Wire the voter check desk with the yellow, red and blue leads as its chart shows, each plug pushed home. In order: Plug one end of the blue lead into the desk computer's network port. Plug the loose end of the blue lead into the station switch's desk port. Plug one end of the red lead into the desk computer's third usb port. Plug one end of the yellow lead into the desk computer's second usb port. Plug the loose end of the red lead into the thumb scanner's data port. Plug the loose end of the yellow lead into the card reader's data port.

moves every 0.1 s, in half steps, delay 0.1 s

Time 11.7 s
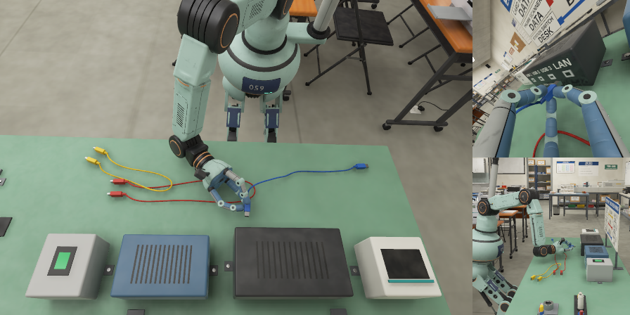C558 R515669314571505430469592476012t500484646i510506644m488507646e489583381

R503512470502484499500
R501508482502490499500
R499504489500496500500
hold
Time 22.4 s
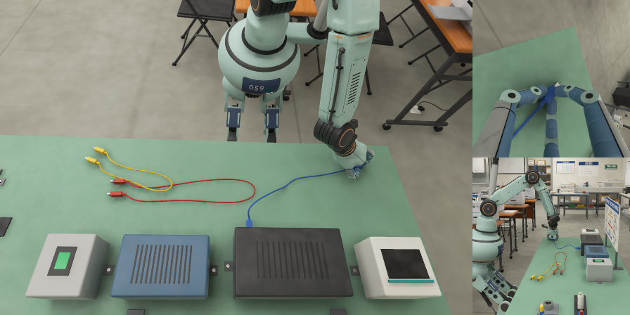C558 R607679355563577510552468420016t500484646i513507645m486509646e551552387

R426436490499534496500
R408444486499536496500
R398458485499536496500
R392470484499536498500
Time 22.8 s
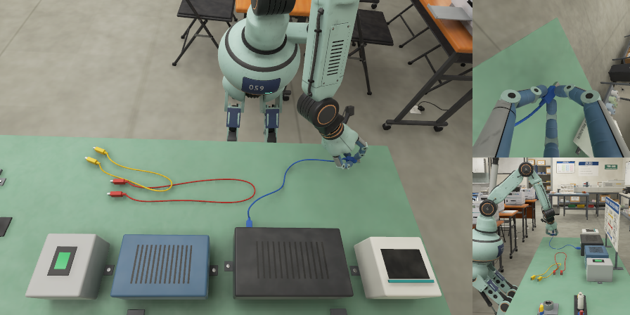C558 R592664352565575492529466411016t500484646i513507645m486509646e542539396

R395478482499534498500
R393482482499534498500
R393486482499534498500
R391488481499534498500t500502499i499499500m502497499
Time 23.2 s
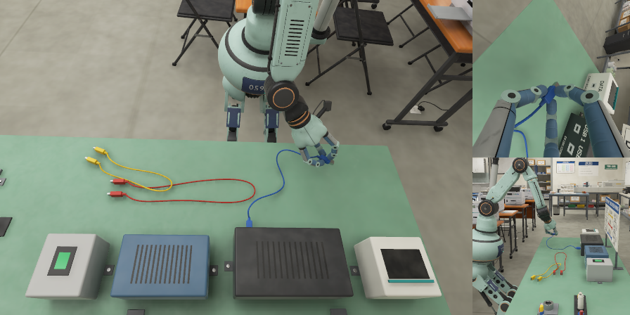C558 R569658348563573474503464407016t500484646i513507645m486509646e531533401

R393490480499532498500
R391492479499532498500
R393494480499532498500
R395496480499532498500t500502499
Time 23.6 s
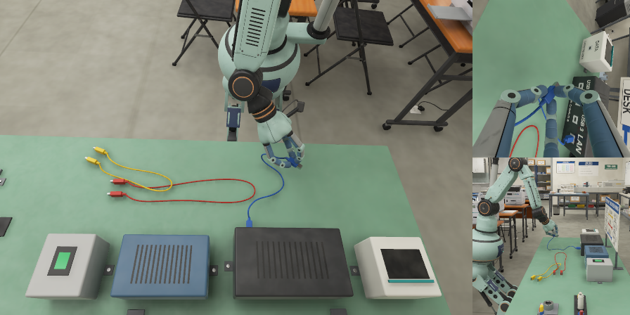C558 R544655343557571459479464409015t500484646i512507645m485509646e521532404

R394496478499532498500
R392498477499534498500
R392500477499534498500
R394500476499534498500
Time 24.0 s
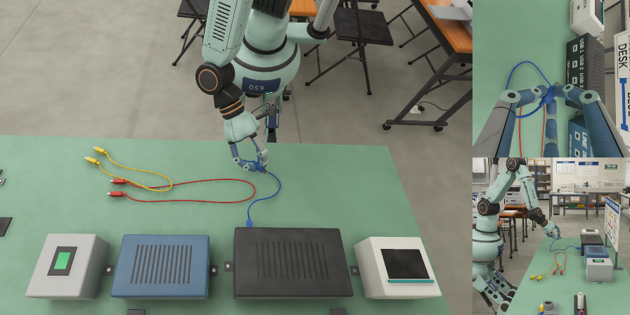C558 R520655338547570445457464417015t500484646i512507645m485509646e512533405

R396502472499534498500
R396506472499534498500
R397508468499534498500
R398514464499536498500
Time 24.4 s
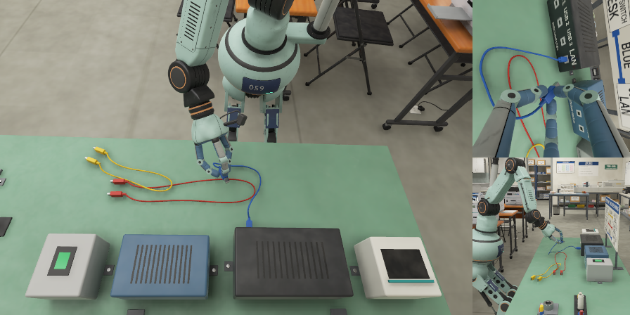C558 R497655331534568435436465431015t500484646i512507645m485509646e504537404

R402520459499536498500
R409530449497538497500
R423538445496538499500
R451540449498530499500
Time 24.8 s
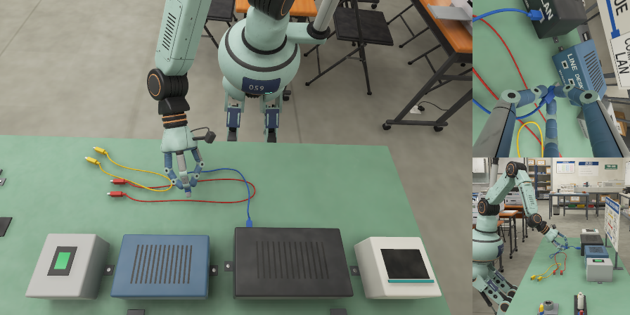C558 R477658323519567428421467448015t500484646i512507645m485509646e496544400

R479536458500520500500
R496522474500512500500
R501510490
R501502498
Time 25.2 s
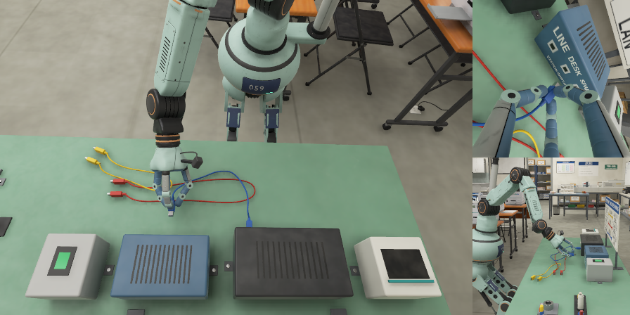C558 R467667313506566425412468465015t500484646i512507645m485509646e494552395

hold
hold
hold
R503506476501502502500
R503512455505502506500
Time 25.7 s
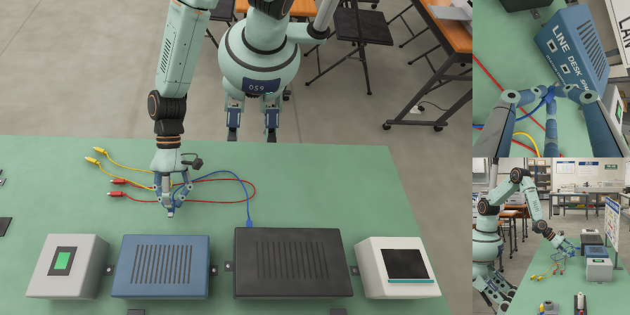C558 R467667313505566425412467465015t500484646i512507645m485509646e494552394

R504514453506500506500
R503512463505500504500
R503506478
R501504490
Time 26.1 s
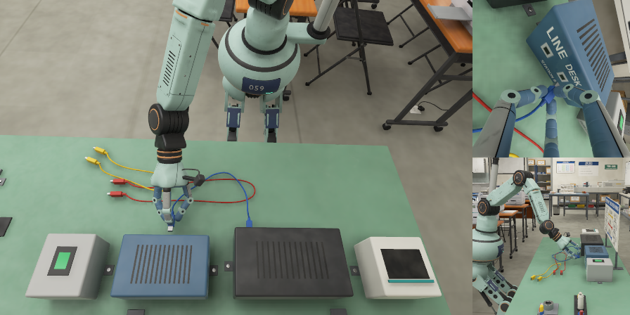C558 R468670303503569427413466465015t500484646i512507645m485509646e496556390

hold
hold
hold
hold
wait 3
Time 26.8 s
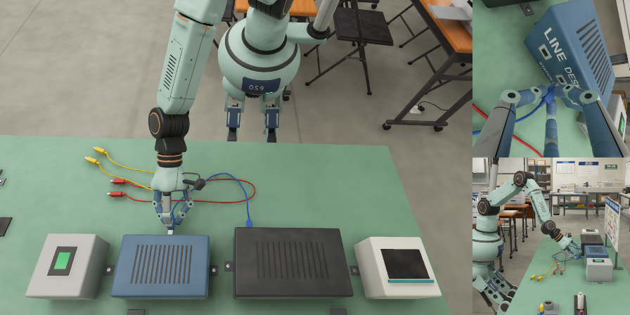C558 R468670302502569427413466465015t500484646i512507645m485509646e496557390

R502496492502502501500
R504496487
R500502485
R495508488
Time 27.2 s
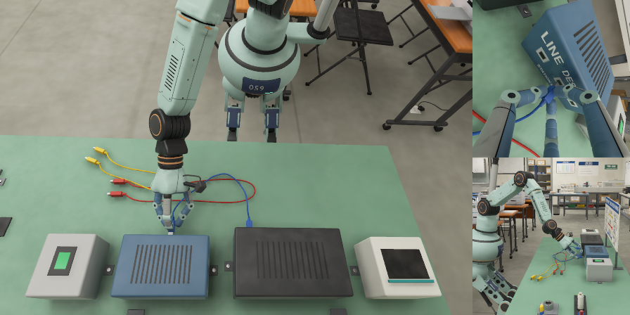C558 R469670300501569428413466465015t500484646i512507645m485509646e497557389

R495506490
R498502493
R499500496
R501498496
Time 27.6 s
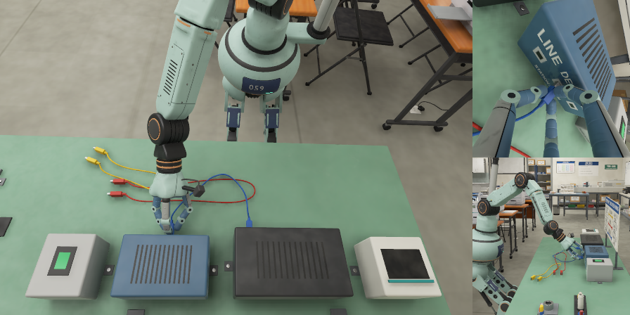C558 R468671298502569428413466465015t500484646i512507645m485509646e497559388

R501496496
hold
hold
hold
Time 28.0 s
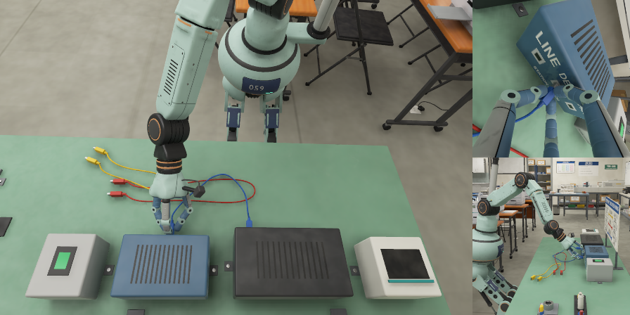C558 R468670298501569428413466465015t500484646i512507645m485508646e497559388

hold
Rt500504499i498499499m505496497
Ri497498499m507495497
R501502496t500505498i497498498
R500502492i497499499
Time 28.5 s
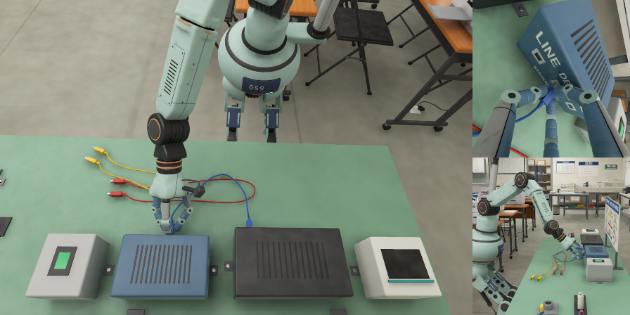C558 R468670298501569428413466465013t500484646i510506644m486508645e497559388

R500502487t500506498i497499499m507495497
R501502482t500508497i496498498m509493495
R500504479t500509496i495497497m510492494
R501502477t500510495m510491493
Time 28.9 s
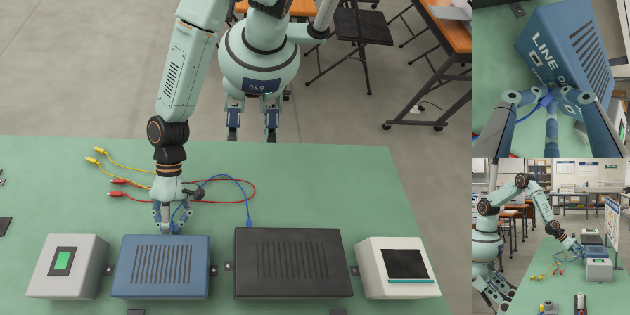C558 R468670296502569428413466465009t500485646i506504642m487509645e497560387

R500506479t500512494m511490493
Ri498499498m513491492
Rt500513493i498499498m514491492
hold
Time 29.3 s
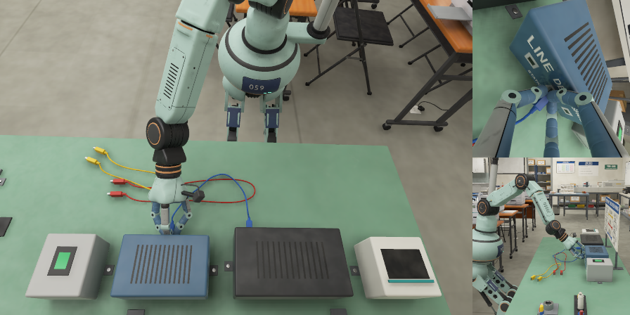C558 R468670295502569427413465466004t500485646i501500639m488508645e497561387

hold
R501508490t500507497i499500499m507495496
R501508496t500500501i501501500m499500500
R502506501t500498500i503502500m498501500
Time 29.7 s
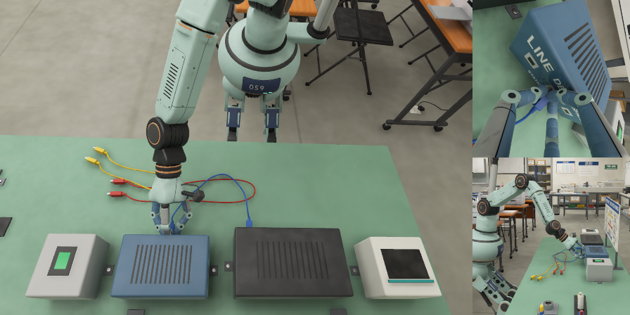C558 R468670295502568427413465466005t500484646i501500640m489509645e497561387

R501502504t500499500i501501500m499500500
R501492511t500498500i503502501m498500500
R500478519t500500499i502501501m500499500
R499462529t500487500i517509504m487506501
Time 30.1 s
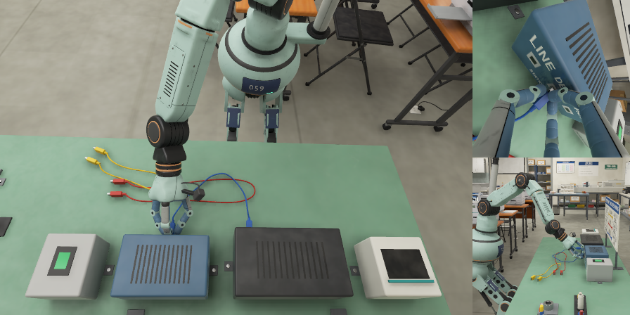C558 R468669296502569428413466465010t500482647i503502640m486509645e497559388

R500452534t500486500i520512505
R501464523i519511505m489506501
R501482511t500496500i512507503
Ri507504502m497501500
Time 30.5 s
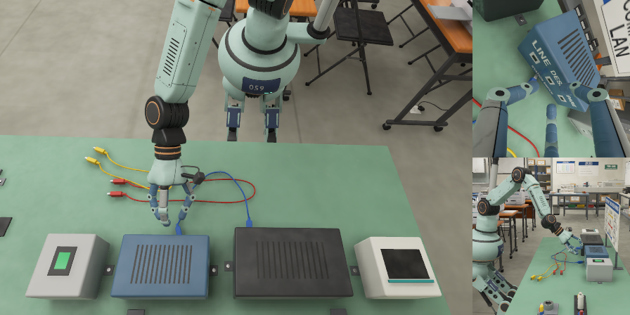C558 R468661302501569428413466465042t500469646i522513645m475515646e499551393

hold
Rm499500500
hold
hold
R506482508498494501500
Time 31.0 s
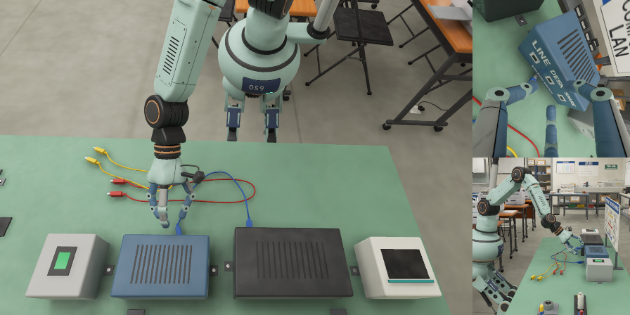C558 R468660302501569428413466465047t500468646i527515646m473516646e499550393

R513472519497484503500
R526504518499468504500
R536544513499458502500t500494500i506504500m494503500
R529556507500466500500t500489500i510506500m490506500
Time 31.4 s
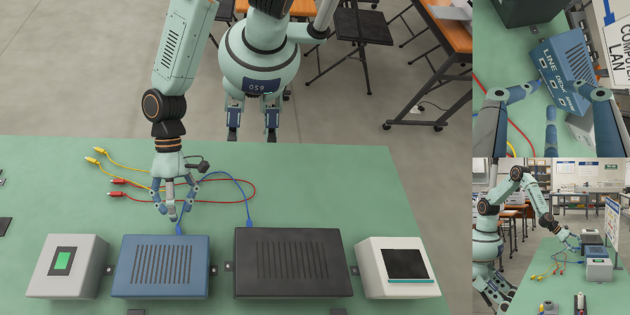C558 R473660305512569428421463451047t500468646i527516646m473516646e498549395

R516546503500480500500
R506528502500490500500
R502510501
R500502500
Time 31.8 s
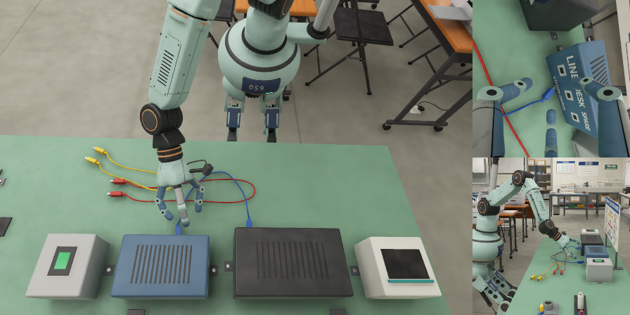C558 R476668306522569431428463441069t500458646i536521646m463521646e494556391

hold
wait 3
R488510484500498500500t500512500i490494500m510494500
R476520468500496500500
R475526471t500512500i490494500m510494500
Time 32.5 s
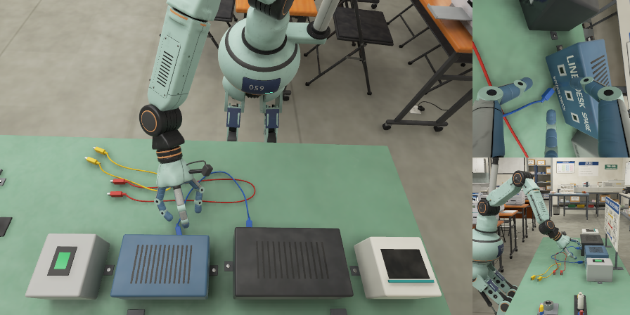C558 R475669305522569431429463440065t500460647i535520646m465521646e494557390

R482526482500498500500t500512500i490494500m510494500
R492524491t500505500i491495500m509494500
R497524495t500509500i490494500m510494500
R501524498t500505500i496498500m504498500
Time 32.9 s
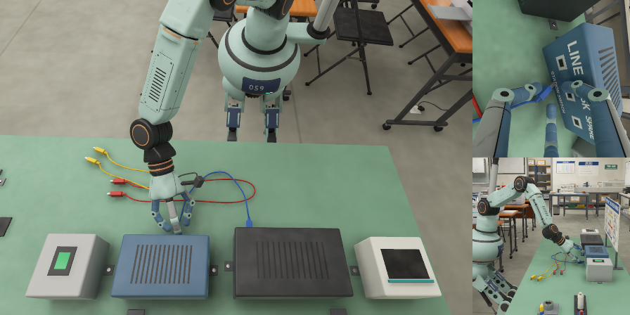C558 R472675300524569431430463439035t500475647i522513646m477513646e490565388

R501518498t500505500i496498500m504498500
R500512500i498499499m502499499
Rt500503498i495497498m505497498
Rt500501500i499499500m501500500
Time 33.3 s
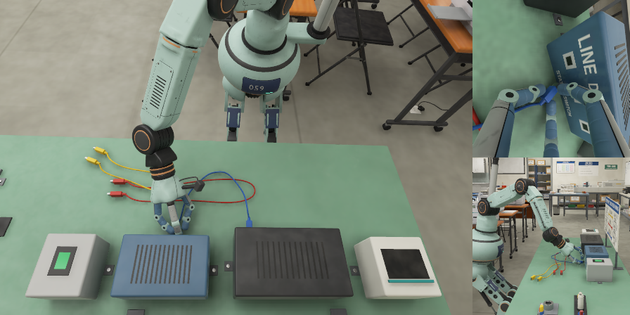C558 R472679300524569431430463439022t500481646i517510646m483510646e490568386

R500500500t500503499i497498499m503498499
hold
Ri497498499m503498499
R500502500
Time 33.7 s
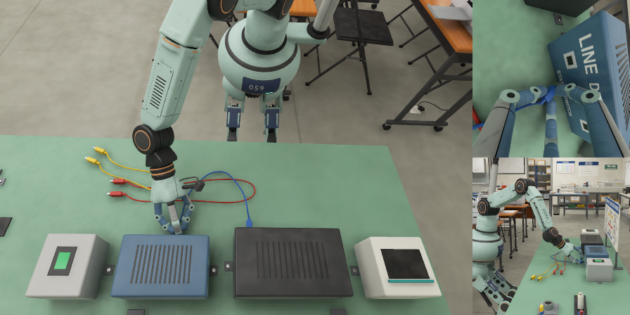C558 R472679300524569431430463439016t500484645i514508645m486508645e490568386

Rt500502500
R500504500
R500504500
R500506500i499500500
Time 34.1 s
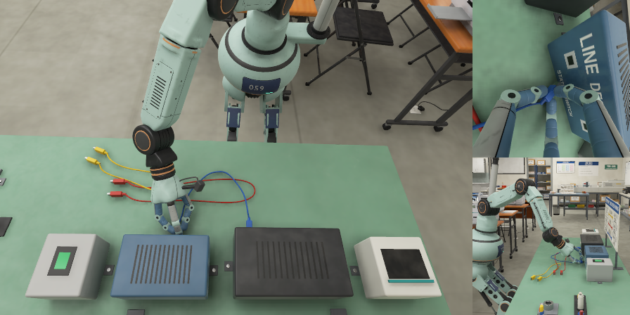C558 R472679300524569431430463439013t500485646i512507645m487508645e490568386

Rm502497499
Rt500501500
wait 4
R496488511503504484500
R494472525506508468500
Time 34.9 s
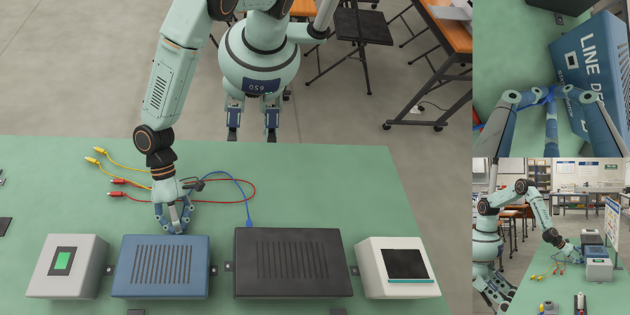C558 R472679300525568431429464439012t500486646i511507645m487509645e490568386

R492464533510510455500
R490466532511512445500
R489472528512512441500
R488478526512514439500
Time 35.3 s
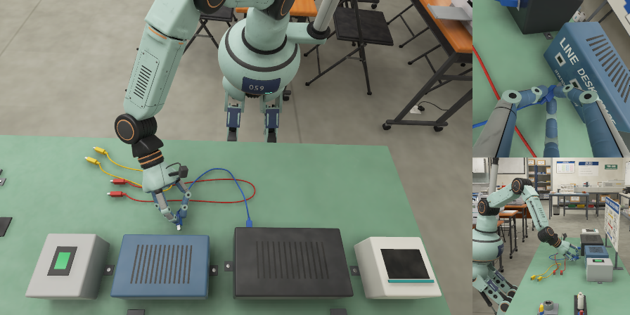C558 R470672307542561433417497445013t500485646i511507645m487508645e484567390

R487484523512514441500
R487484521510512440500
R487488521511512438500
R486492519511514438500
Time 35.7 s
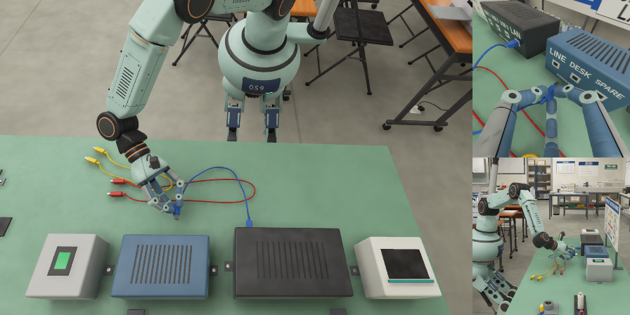C558 R468667312560545433420540455013t500485646i511507645m487508645e476574393

R488494513510514440500
R491498510512514441500
R493506504512514441500
R492512498509514442500
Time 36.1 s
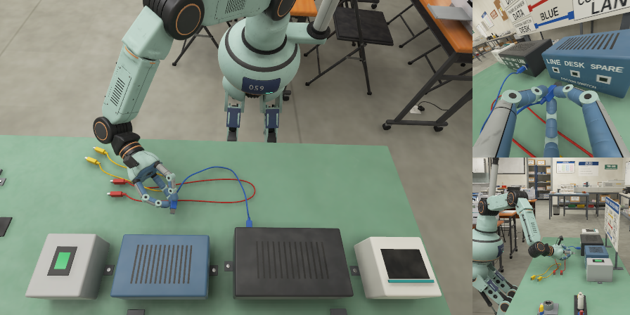C558 R466666315568523430442575468013t500485646i511507645m487508645e469585394

R493518488508510452500
R497522482506508466500
R500516485501506482500
R500508494
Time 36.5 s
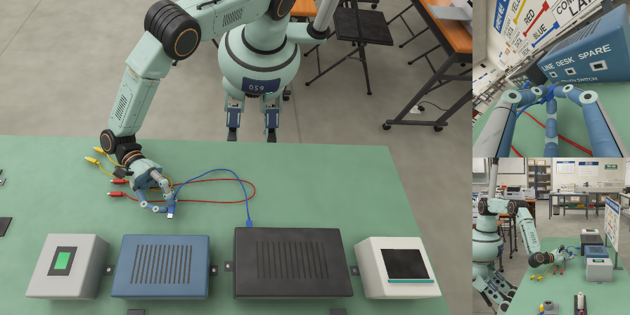C558 R465669312567506426467591477013t500485646i511507645m487508645e467598394

hold
R500500500500500500500
hold
Rt500503499i499499500m501497500
hold
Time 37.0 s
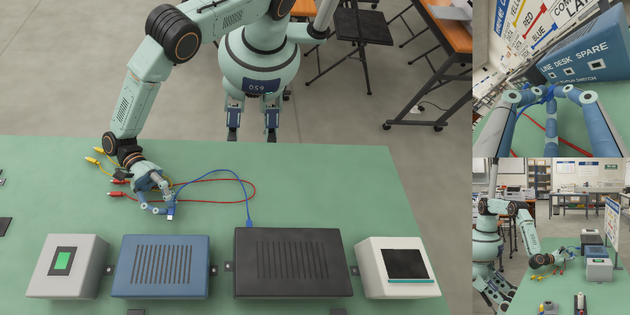C558 R465669312567505426468592477013t500485646i511507645m487508645e467600394

hold
R498506479500492500500m503496499
R497510461500482500500
R500510460500482500500
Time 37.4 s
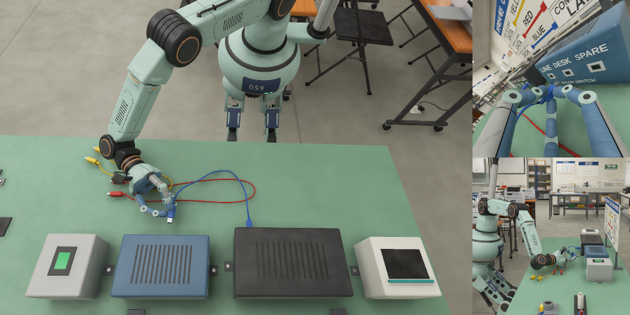C558 R465670309570505429469592475012t500486646i510506645m486508646e467603393

R499508468500486500500
R500504479501492498500
R501502490499496498500
hold
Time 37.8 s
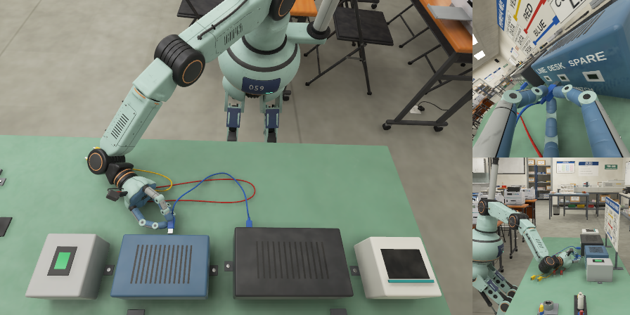C558 R465671303577505436472592473012t500486646i510506645m487508647e468619393

hold
hold
hold
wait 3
R494498492501500504500
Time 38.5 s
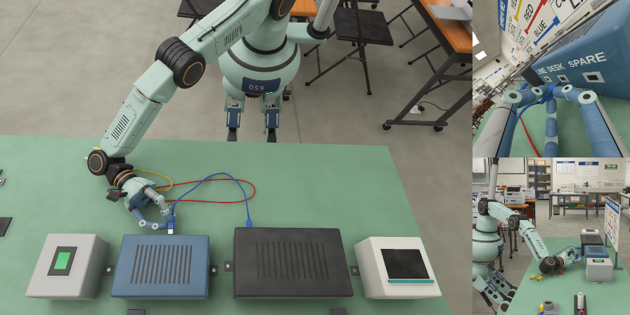C558 R465671303577504436472592472012t500486646i510506645m487508647e468621394

R490496486502502507500m504496498
R498500487
R505504489
R507504492
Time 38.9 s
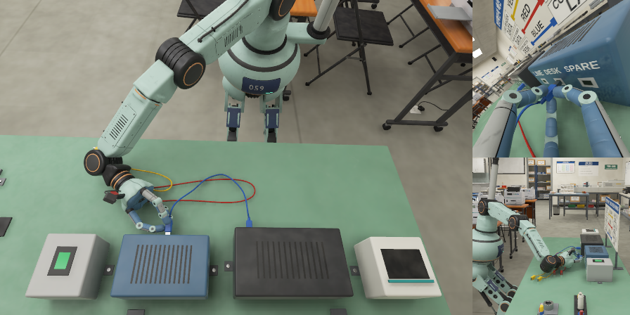C558 R464671301576507436469591473011t500485646i510506645m487508646e469621394

R504502495500502500500
R501500496499512502500
R501500496501526504500
R502498501500542506500
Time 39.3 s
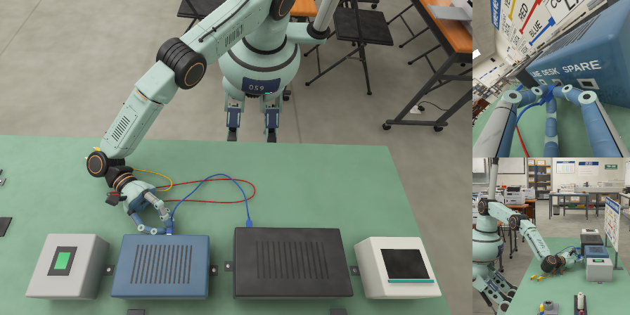C558 R465672300574507433468591474011t500485646i510506645m487508646e469618392

R503498505502552507500
R502498507502546507500
R503500505503534505500
R503502503503520503500
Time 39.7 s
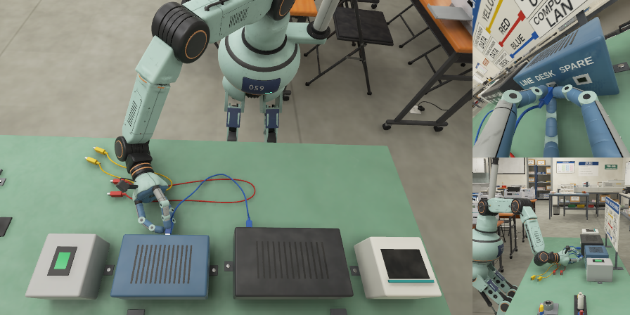C558 R464671300547509412457589487011t500485646i510506645m487508646e473595389

hold
hold
hold
R499500504
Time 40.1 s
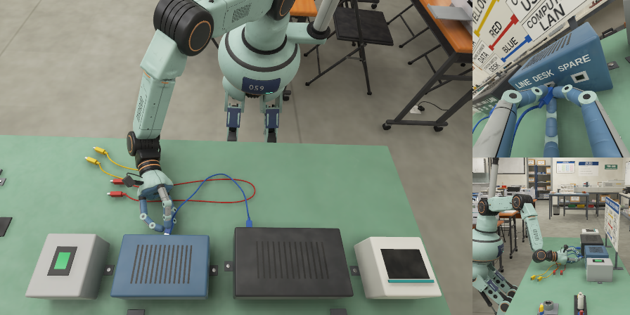C558 R464671300538511408455589492011t500485646i510506645m487508646e475591388

R500500508501498498500
R500500508499484496500
R498502508499470491500
R496504505499464489500
